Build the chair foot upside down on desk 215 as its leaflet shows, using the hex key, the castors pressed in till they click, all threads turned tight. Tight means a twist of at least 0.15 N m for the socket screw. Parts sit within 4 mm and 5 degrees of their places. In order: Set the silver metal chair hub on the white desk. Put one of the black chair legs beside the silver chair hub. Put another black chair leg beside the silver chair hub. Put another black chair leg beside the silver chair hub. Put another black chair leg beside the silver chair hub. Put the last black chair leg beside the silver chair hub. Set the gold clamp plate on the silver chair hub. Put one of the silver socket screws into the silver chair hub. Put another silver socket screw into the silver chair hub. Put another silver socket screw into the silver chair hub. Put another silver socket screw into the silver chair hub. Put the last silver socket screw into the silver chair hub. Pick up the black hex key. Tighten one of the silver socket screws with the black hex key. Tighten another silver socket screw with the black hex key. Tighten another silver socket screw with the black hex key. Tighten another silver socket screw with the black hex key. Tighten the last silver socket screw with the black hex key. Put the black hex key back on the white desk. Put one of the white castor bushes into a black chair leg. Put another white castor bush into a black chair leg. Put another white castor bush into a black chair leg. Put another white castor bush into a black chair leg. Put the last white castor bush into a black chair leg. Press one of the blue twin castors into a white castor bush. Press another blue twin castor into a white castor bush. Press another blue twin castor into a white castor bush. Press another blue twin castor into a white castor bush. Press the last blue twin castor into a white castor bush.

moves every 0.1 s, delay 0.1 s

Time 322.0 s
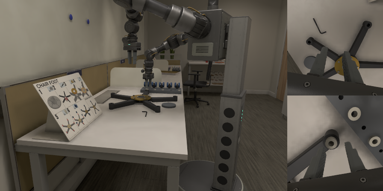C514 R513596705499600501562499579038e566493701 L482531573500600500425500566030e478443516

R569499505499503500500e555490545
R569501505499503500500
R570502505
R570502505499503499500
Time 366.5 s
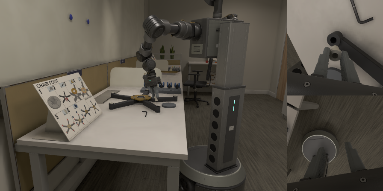C514 R653531770500600500584500553038e711443768 L521588578521596480431529566022e514477551

L503505494
hold
hold
hold
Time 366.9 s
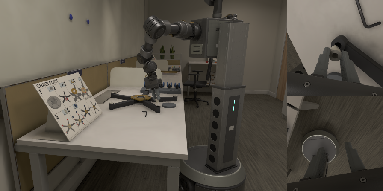C514 R652531770500600500584500553038e711443768 L523590576522595479431530566022e516478550

hold
L501509499
L502516499
L501516499500501501500
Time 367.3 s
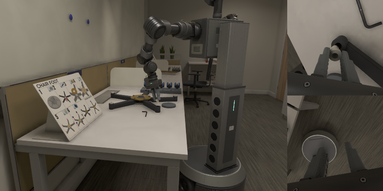C514 R653531770500600500584500553038e711443768 L523592575522595479431530566022e515479550

L499509501
L499503501
L498501502
L499502502502500501500
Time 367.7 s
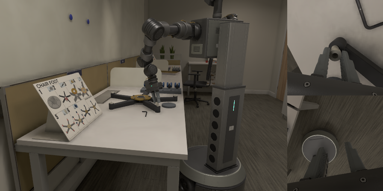C514 R652531770500600500584500553038e711443768 L523595575521596479431529566022e514481552

L500503501503500503500
L502503499508500507500e531500478
L502503498512499511500
L503503498514499514500
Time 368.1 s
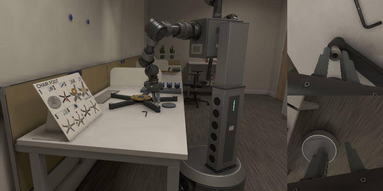C514 R652531770500600500584500554038e711443768 L523596575515598485430521568021e517481549

L503504498513500514500
L502502498509500510500e550504477
L501501499
L500500500501500501500
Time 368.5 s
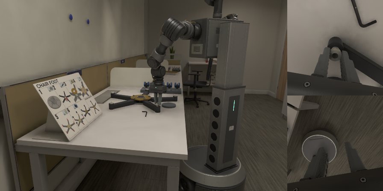C514 R653531770500600500585500553038e711443768 L524598575500600500428500569021e539481536

hold
hold
R500500500 L501505499
L501509499
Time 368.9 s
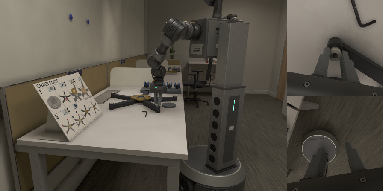C514 R652531770500600500585500553038e711443768 L524598575500600500428500569021e541482536

L500509500
L500506500500500499517
L500503500500500500500
hold
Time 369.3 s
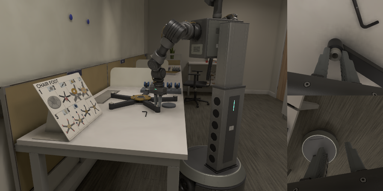C514 R652530770500600500584500553038e711443768 L524601575500600500428500569023e541484536

R501500500
hold
hold
hold
L500494500
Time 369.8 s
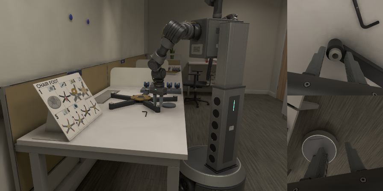C514 R653531770500600500584500554038e711443768 L524601575500600500428500569038e541485536

L500488501
L499484502
L495484507500500500521
L481483522500498500500
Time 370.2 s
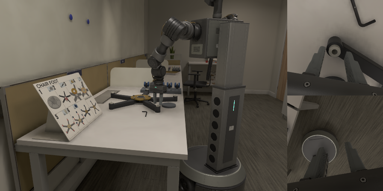C514 R653530770500600500584500553038e711443768 L523597575499600500428500569038e541481536

L467484541500497500500e450496523
L458487554499496500500e436504536
L455491560499495500500e434509543
L458495561499495500500
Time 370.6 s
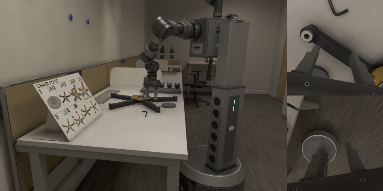C514 R653531770500600501585500553038e711442768 L511591590499600500425500566059e525479543

L460496563500495500500
L462497564500495500500
L463497564499495500500
L466498566499494500500
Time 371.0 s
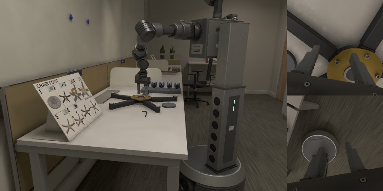C514 R653530770500600501584500554038e711443768 L496590614499600499421500561059e502482563

L469498568499494500500
L474498570500494500500
L478497571500494501500
L483497572500494501500
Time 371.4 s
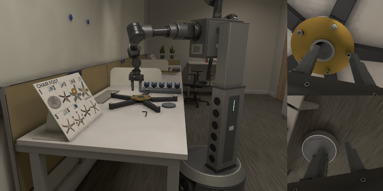C514 R652531770500600501584500553038e711443768 L485589640500600498416501555059e487483588

L487496573499493501500e483499573
L494497574499493500500
L500496574499493501500
L509497573500493501500
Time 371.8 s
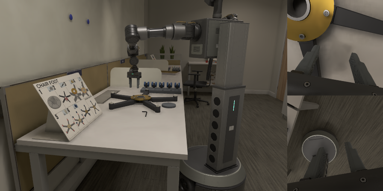C514 R652531770500600501584500553038e711443768 L481588667500600497412501547059e480484616

L516496572500493501500
L524497570500492500500
L530497567499492500500
L537497563500493501500e518504564
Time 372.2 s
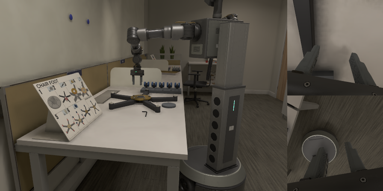C514 R653530770500600501584500553038e711443768 L488587694500600496407501538059e482485642

L543497560500493501500e522502562
L548497556500494501500e526499560
L552497552500494500500e529501558
L556497549500494500500e533501556
